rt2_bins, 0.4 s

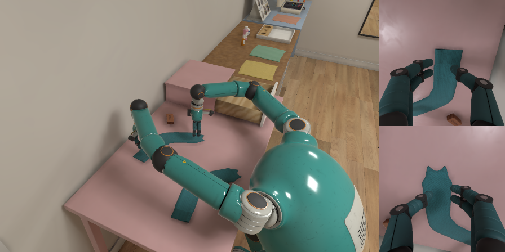R 553 -158 64, -1 0 -100, -60 80 0, 33, tips 0 -26 145, 12 25 147, -12 25 147. L 679 100 72, 0 0 -100, 100 3 0, 33, tips 0 26 146, 12 -25 146, -12 -25 146. Base. Camera 12 728 949, 42 -64 -64, -82 -57 2

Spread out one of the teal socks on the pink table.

0 126 126 89 128 128 126 185 128 128 128 128 128 128 128 128 128 132 129 89 127 126 126 187 128 128 128 128 128 128 128 128 128 128 128 128
